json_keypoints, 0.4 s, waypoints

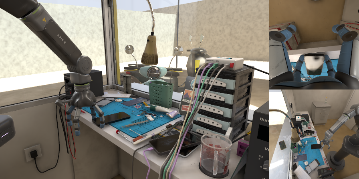R 375 262 17, 0 0 -100, 13 99 0, 124, tips 0 -72 147, 72 0 147, -5 68 148, -67 6 148. Camera 641 -450 361, -8 96 -26, 100 7 -3
{"arm": {"points": [374.7, 262.2, 136.6, 365.6, 191.0, 16.4, 384.3, 333.9, 16.8], "thumb": [0.0, -72.0, 146.7], "index": [72.1, 0.0, 146.7], "middle": [-4.7, 68.1, 148.1], "ring": [-67.3, 6.0, 147.9]}}

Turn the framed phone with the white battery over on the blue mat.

{"arm": {"points": [374.0, 261.2, 136.9, 365.6, 189.8, 16.0, 384.6, 335.1, 17.7], "thumb": [0.0, -72.5, 146.9], "index": [73.0, 0.0, 146.8], "middle": [-9.1, 70.0, 146.8], "ring": [-69.9, 6.2, 147.9]}}
